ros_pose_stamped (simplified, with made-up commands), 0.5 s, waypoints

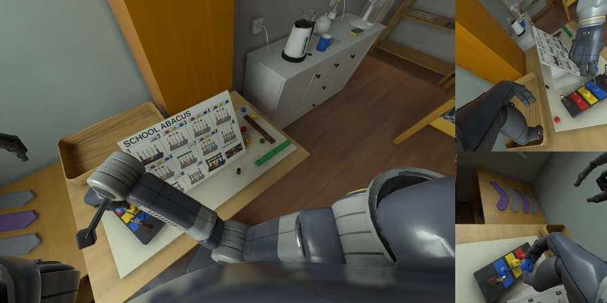R 284 265 207, 0 -1 -100, 34 94 -1, 22, tips 15 28 124, 24 64 126, 6 64 126, -10 42 56, -22 42 51. L 383 462 345, 0 0 -100, -65 76 0, 46, tips 15 -16 124, 24 -77 125, 7 -77 125, -10 -40 66, -22 -39 60. Base. Head -11 57. Camera 100 -10 690, 53 -11 -84, -20 -98 0
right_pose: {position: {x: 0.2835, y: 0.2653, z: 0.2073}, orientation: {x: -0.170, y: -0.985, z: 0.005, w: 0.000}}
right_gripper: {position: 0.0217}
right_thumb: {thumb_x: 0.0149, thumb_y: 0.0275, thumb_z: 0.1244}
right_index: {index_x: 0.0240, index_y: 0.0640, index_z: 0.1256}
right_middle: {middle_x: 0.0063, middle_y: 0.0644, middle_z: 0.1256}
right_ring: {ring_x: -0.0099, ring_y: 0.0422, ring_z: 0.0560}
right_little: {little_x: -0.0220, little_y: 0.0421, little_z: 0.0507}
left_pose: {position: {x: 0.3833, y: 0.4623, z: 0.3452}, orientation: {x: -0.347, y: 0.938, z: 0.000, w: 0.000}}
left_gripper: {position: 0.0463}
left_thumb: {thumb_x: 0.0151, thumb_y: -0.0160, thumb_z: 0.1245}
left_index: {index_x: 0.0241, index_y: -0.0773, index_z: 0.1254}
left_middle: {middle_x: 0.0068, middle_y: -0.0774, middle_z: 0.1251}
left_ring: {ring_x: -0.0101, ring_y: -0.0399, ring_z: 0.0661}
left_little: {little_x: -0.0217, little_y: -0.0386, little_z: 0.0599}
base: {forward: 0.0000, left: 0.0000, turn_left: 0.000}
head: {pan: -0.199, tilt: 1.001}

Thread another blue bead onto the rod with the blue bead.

right_pose: {position: {x: 0.2829, y: 0.2717, z: 0.2068}, orientation: {x: -0.163, y: -0.987, z: 0.000, w: 0.000}}
right_gripper: {position: 0.0070}
right_thumb: {thumb_x: 0.0160, thumb_y: 0.0428, thumb_z: 0.1203}
right_index: {index_x: 0.0227, index_y: 0.0562, index_z: 0.1235}
right_middle: {middle_x: 0.0061, middle_y: 0.0569, middle_z: 0.1229}
right_ring: {ring_x: -0.0100, ring_y: 0.0424, ring_z: 0.0559}
right_little: {little_x: -0.0215, little_y: 0.0417, little_z: 0.0509}
left_pose: {position: {x: 0.3832, y: 0.4617, z: 0.3455}, orientation: {x: -0.347, y: 0.938, z: 0.000, w: 0.000}}
left_thumb: {thumb_x: 0.0152, thumb_y: -0.0153, thumb_z: 0.1245}
left_index: {index_x: 0.0241, index_y: -0.0774, index_z: 0.1253}
left_middle: {middle_x: 0.0068, middle_y: -0.0775, middle_z: 0.1251}
left_ring: {ring_x: -0.0102, ring_y: -0.0399, ring_z: 0.0660}
left_little: {little_x: -0.0214, little_y: -0.0386, little_z: 0.0600}
head: {pan: -0.202, tilt: 1.001}
